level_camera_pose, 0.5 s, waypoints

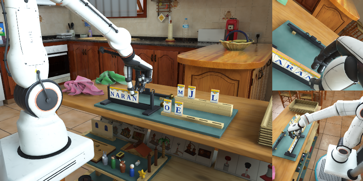R -7 324 1081, 0 100 2, 59 -2 81, 23, tips 21 44 177, 33 89 178, 9 89 178, -14 57 93, -30 56 84. Camera 425, 0 29 96, 100 1 0
R498581520500600502559498581023t500500500i500500500m500500500r500500500l500500500

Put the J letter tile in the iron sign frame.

R515567520500600500556500583023t500501500r500501501
